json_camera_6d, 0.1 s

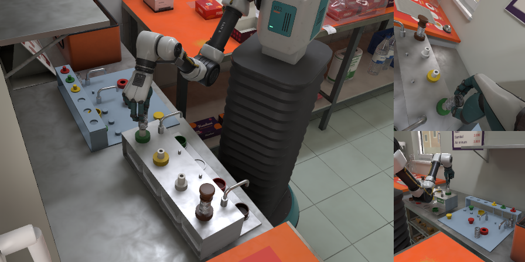R -173 -52 1264, -6 74 67, -32 62 -72, 24, tips 15 26 124, 24 65 126, 6 65 125, -10 43 55, -22 42 51. Base. Camera 1834, 7 -74 -67
{"arm": {"position": [-0.173, -0.052, 1.264], "rotation": [0.945, 0.258, -0.203, -0.323, 0.618, -0.717], "gripper": 0.024, "thumb": [0.015, 0.026, 0.124], "index": [0.024, 0.065, 0.126], "middle": [0.006, 0.065, 0.125], "ring": [-0.010, 0.043, 0.055], "little": [-0.022, 0.042, 0.051]}, "base": [0.000, 0.000, 0.000]}

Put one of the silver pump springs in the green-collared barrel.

{"arm": {"position": [-0.176, -0.048, 1.268], "rotation": [0.944, 0.252, -0.214, -0.326, 0.610, -0.722], "gripper": 0.009, "thumb": [0.017, 0.040, 0.121], "index": [0.023, 0.057, 0.123], "middle": [0.006, 0.059, 0.123], "ring": [-0.010, 0.043, 0.055], "little": [-0.021, 0.042, 0.051]}, "base": [0.000, 0.000, 0.000]}
